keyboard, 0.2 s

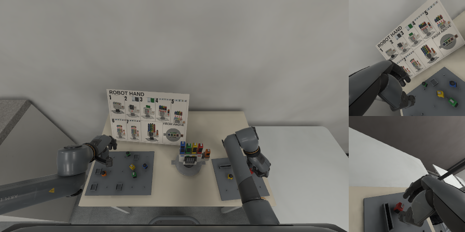R 382 738 250, -1 100 -1, 76 0 -65, 33, tips 16 22 124, 26 71 125, 6 72 125, -13 40 66. L -267 610 271, 0 100 0, 0 0 -100, 33, tips 16 -22 123, 26 -72 124, 6 -71 125, -13 -40 66. Base. Head 0 53. Camera 800, 0 79 61, 100 0 0

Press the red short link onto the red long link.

L> a6 f7 s1 l1
